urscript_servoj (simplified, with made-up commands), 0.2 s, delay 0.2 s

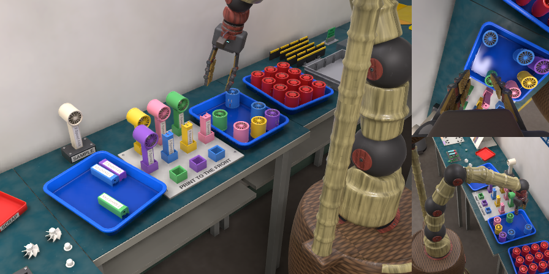R joints -9 6 14 101 11 50 50, 578 130 946, 12 17 -98, -73 -65 -21, 54. Torso joints 52. Base. Camera -565 781 1660, 72 -38 -58, -47 -88 -1
servoj([-0.1561, 0.1133, 0.2399, 1.7684, 0.1983, 0.8738, 0.8813])
rq_move(151)
set_torso([0.052])
set_base([0.000, 0.000, 0.0000])

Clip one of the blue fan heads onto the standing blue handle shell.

servoj([0.0279, 0.3970, 0.1933, 1.4955, 0.2508, 1.1919, 0.8401])
set_base([0.000, 0.000, -0.0002])
